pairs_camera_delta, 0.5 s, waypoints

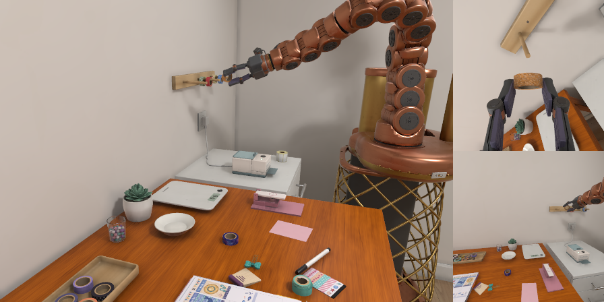R 12 -269 1217, -92 28 28, 39 57 72, 37. Camera 474, 1 -96 -29

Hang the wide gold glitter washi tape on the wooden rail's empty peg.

position x=-69 y=+14 z=+34 rotation rx=+1.3 ry=-23.3 rz=-18.9 grip=-5
